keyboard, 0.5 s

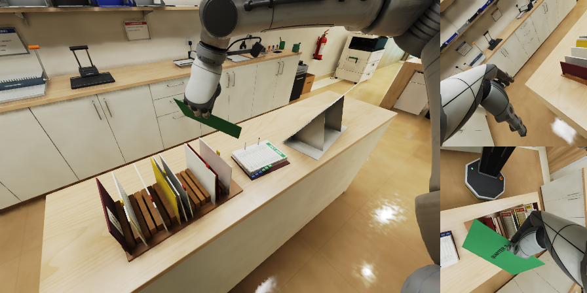R -35 239 458, -3 81 59, -43 52 -74, 0, tips 18 46 134, 18 57 136, 7 48 68, -11 46 60. L -573 209 158, 0 100 0, 25 0 -97, 104, tips 9 10 133, 25 -112 135, 6 -113 135, -11 -113 131. Base. Head -14 38. Camera 587, 0 62 79, 100 0 0

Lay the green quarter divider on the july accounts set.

R> d122 f30 w58 i20 q16 l5
